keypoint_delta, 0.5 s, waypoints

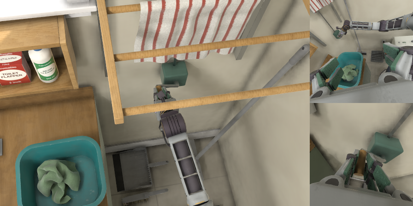R 96 1289 661, -15 57 81, 98 1 18, 23. L -269 1013 110, 70 57 43, 51 2 -86, 112. Camera 1428, 5 90 44, 100 -6 0

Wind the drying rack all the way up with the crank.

R561449512523495507478494499 L497500498
